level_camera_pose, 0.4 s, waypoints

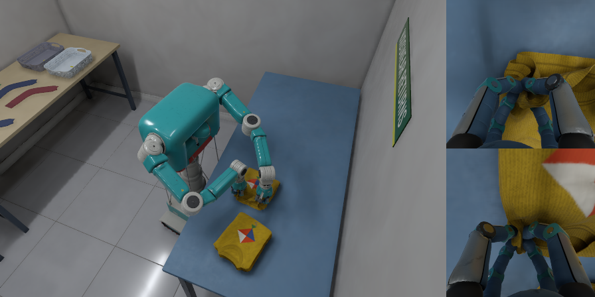R 32 1355 874, 1 100 0, 40 0 -92, 7, tips 0 -11 120, 8 0 118, 0 9 119, -10 0 120. L 157 1345 808, -4 99 -12, -92 -8 -38, 3, tips 0 9 119, 3 0 117, 0 -7 119, -12 0 119. Base. Camera 1383, -3 75 66, 100 4 0
R508839468501600500540500408007t500500500i500500500m500500500r500500500 L539836452496599488408492462003t500500500i500500500m500500500r500500500 B500500500

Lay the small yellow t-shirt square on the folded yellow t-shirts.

R508839468501600500540500408068t500469502i535500504m500534504r467500503 L539836452496599488408492462000t500480484i474500476m500530473r533500473
